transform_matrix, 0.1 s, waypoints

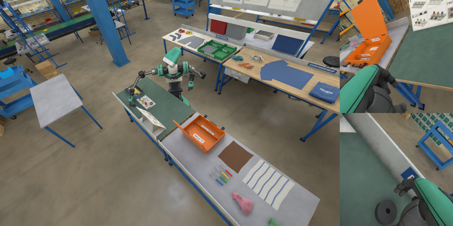R 478 -696 51, 1 1 -100, 86 -52 0, 75, tips 14 2 124, 23 91 126, 6 91 125, -10 40 66, -21 39 59. L 450 203 183, 6 -19 -98, -98 19 -9, 23, tips 15 -21 124, 15 -73 125, 6 -43 74, -10 -40 66, -21 -39 60. Base. Camera 2052 9 1656, -63 -6 -78, 5 99 -12
right matrix: 0.518 0.855 0.006 0.478 0.855 -0.518 0.014 -0.696 0.015 -0.002 -1.000 0.051; gripper: 0.075; thumb: 0.014 0.002 0.124; index: 0.023 0.091 0.126; middle: 0.006 0.091 0.125; ring: -0.010 0.040 0.066; little: -0.021 0.039 0.059
left matrix: -0.200 -0.978 0.058 0.450 -0.964 0.187 -0.189 0.203 0.174 -0.093 -0.980 0.183; gripper: 0.023; thumb: 0.015 -0.021 0.124; index: 0.015 -0.073 0.125; middle: 0.006 -0.043 0.074; ring: -0.010 -0.040 0.066; little: -0.021 -0.039 0.060
base: 0.000 0.000 0.000

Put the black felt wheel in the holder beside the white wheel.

right matrix: 0.526 0.851 -0.001 0.478 0.851 -0.526 0.008 -0.696 0.006 -0.005 -1.000 0.041; thumb: 0.015 0.002 0.124; index: 0.023 0.092 0.125; middle: 0.006 0.092 0.125; ring: -0.010 0.040 0.065
left matrix: -0.196 -0.979 0.052 0.451 -0.965 0.183 -0.188 0.203 0.175 -0.087 -0.981 0.182; gripper: 0.022; thumb: 0.015 -0.020 0.124; ring: -0.010 -0.040 0.065; little: -0.021 -0.040 0.058
base: 0.000 -0.001 0.001
